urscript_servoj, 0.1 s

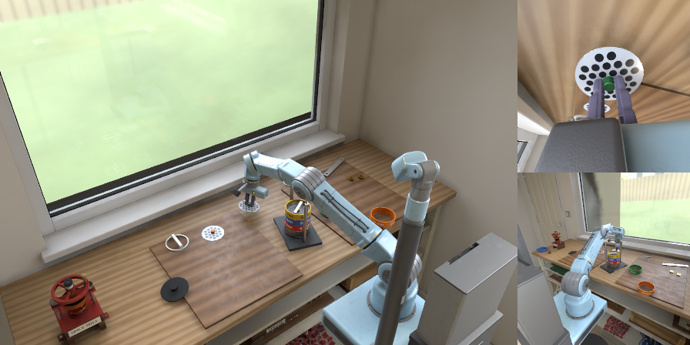R joints -16 61 -18 50 3 85 34, 739 145 62, 0 18 -98, -87 -48 -8, 14. Torso joints 464. Base. Camera -531 966 1241, 68 -47 -56, -57 -82 -1
servoj([-0.2814, 1.0622, -0.3194, 0.8730, 0.0532, 1.4793, 0.5954])
rq_move(205)
set_torso([0.464])
set_base([0.000, 0.000, 0.0000])

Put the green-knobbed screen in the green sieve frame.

servoj([-0.2204, 1.0460, -0.3321, 0.8849, 0.0358, 1.4915, 0.5604])
rq_move(255)
